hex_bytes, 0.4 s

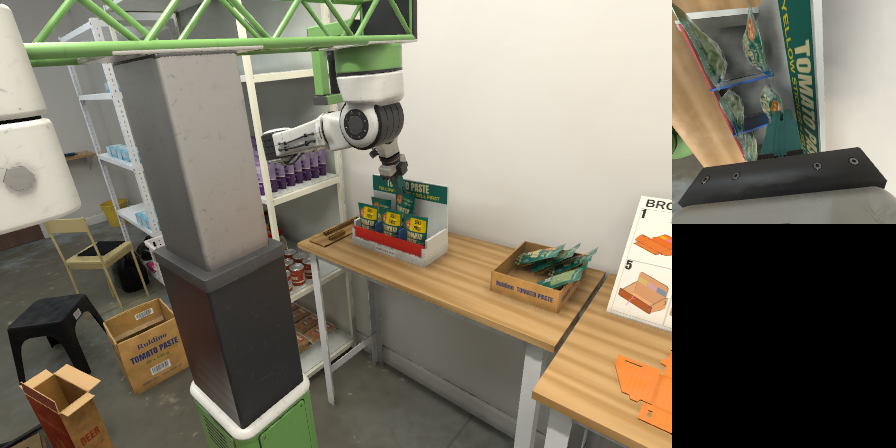R 189 421 1290, 26 93 25, 67 -36 65, 2. Base. Camera 631, -3 38 92, 100 9 0

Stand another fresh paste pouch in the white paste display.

824747A15800800800F2A800800800
